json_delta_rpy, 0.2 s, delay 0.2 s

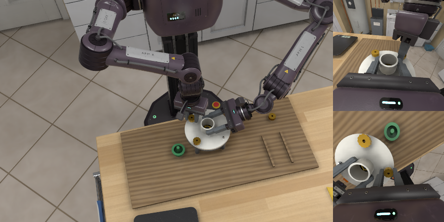R 420 -43 102, 0 0 -100, -49 -87 0, 25. L 469 6 113, 0 -94 -34, -100 0 0, 49. Base. Camera 1159 -160 1366, -53 2 -85, 17 98 -8

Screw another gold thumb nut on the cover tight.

{"right": {"position": {"x": 0.0, "y": 0.0, "z": -0.3}, "rotation": {"roll": -0.1, "pitch": -0.1, "yaw": -24.7}, "grip": 0.00}, "left": {"grip": 0.36}}
